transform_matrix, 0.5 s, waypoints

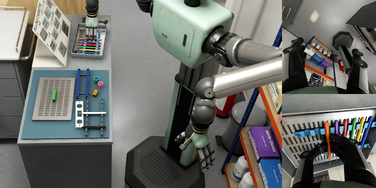R 71 -682 35, 14 14 -98, 68 71 20, 6, tips 0 -13 145, 23 10 146, 0 10 146, -23 10 146. L 421 397 351, 0 0 -100, 0 -100 0, 126, tips 0 76 145, 23 -74 147, 0 -74 147, -23 -74 147. Base. Camera 1143 795 1487, -50 -47 -73, -74 67 6
right matrix: -0.721 0.678 0.142 0.071 0.693 0.709 0.135 -0.682 -0.009 0.196 -0.981 0.035; gripper: 0.006; thumb: 0.000 -0.013 0.145; index: 0.023 0.010 0.146; middle: 0.000 0.010 0.146; ring: -0.023 0.010 0.146
left matrix: 1.000 0.000 -0.002 0.421 0.000 -1.000 0.000 0.397 -0.002 0.000 -1.000 0.351; gripper: 0.126; thumb: 0.000 0.076 0.145; index: 0.023 -0.074 0.147; middle: 0.000 -0.074 0.147; ring: -0.023 -0.074 0.147
base: 0.000 0.000 0.000

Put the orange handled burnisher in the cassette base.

right matrix: -0.721 0.678 0.141 0.071 0.693 0.708 0.135 -0.683 -0.008 0.195 -0.981 0.035; gripper: 0.009; thumb: 0.000 -0.015 0.145; index: 0.023 0.011 0.147; middle: 0.000 0.011 0.146; ring: -0.023 0.011 0.146
left matrix: 1.000 0.000 -0.001 0.421 0.000 -1.000 -0.001 0.397 -0.001 0.001 -1.000 0.351
